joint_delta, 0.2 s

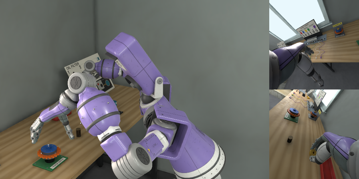R joints 122 89 -86 78 115 -68 -47, 471 -517 152, 0 -1 -100, 84 54 -1, 20, tips 15 28 124, 25 63 126, 6 64 125, -10 42 56. L joints 137 68 -57 108 86 -104 38, 464 308 377, 0 0 -100, -100 0 0, 96, tips 15 12 123, 21 -106 124, 4 -106 125, -13 -107 122. Torso joints 357. Base. Camera 267 1314 933, -7 -93 -36, -100 7 1

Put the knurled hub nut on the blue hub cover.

R487473512555503503513485t503520494i498488496m500492497r500500500 B500500500
